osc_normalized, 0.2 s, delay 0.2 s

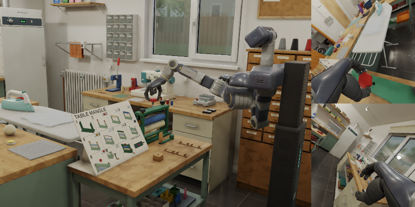R 461 -419 280, 55 -20 -81, 76 -28 58, 40, tips 15 19 124, 24 74 125, 6 74 125, -10 41 66, -22 39 59. L 657 104 253, 2 0 -100, -71 -70 -2, 39, tips 16 -20 124, 24 -74 125, 6 -74 125, -10 -42 56, -22 -42 51. Base. Camera -434 1604 644, 57 -79 -22, -81 -59 3

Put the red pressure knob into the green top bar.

[-0.002, 0.000, 0.001, 0.000, 0.000, 0.000, 0.18, 0.000, 0.000, 0.000, 0.000, 0.000, 0.000, 0.000, 0.000, 0.000, 0.000, 0.000, 0.000, 0.000, 0.000, 0.000, 0.000, -0.001, 0.004, 0.000, 0.000, 0.000, 0.50, 0.000, 0.000, 0.000, 0.000, 0.000, 0.000, 0.000, 0.000, 0.000, 0.000, 0.000, 0.000, 0.000, 0.000, 0.000, 0.000, 0.000, 0.000]
